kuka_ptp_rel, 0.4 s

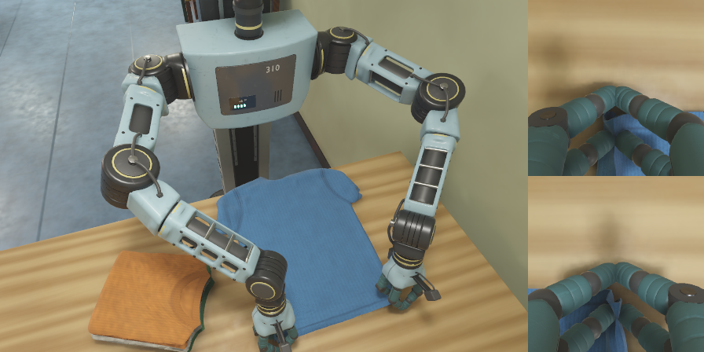R joints 92 20 -115 71 -101 54 -31, 628 -109 825, 37 0 -93, 0 -100 0, 0, tips 19 -5 130, 19 5 131, -19 8 132, -19 -8 132. L joints 91 34 -112 77 -102 54 -39, 630 199 831, 37 0 -93, 0 -100 1, 0, tips 19 4 131, 19 -5 133, -19 -8 129, -19 7 128. Torso joints 660. Base. Camera 711 -173 1567, -57 19 -80, 30 95 1

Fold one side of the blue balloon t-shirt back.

R: PTP_REL {A1 -0.01, A2 -0.02, A3 0.01, A4 -0.05, A5 0.02, A6 0.00, A7 -0.03}
R: GRIP(30.0)
R: SET_thumb({thumb_x 0.0, thumb_y -16.2, thumb_z 3.5})
R: SET_index({index_x 0.0, index_y 22.3, index_z 5.8})
R: SET_middle({middle_x 0.0, middle_y 23.3, middle_z 5.8})
R: SET_ring({ring_x 0.0, ring_y -23.5, ring_z 5.9})
L: PTP_REL {A1 -0.12, A2 -0.03, A3 -0.01, A4 -0.18, A5 0.02, A6 -0.11, A7 -0.12}
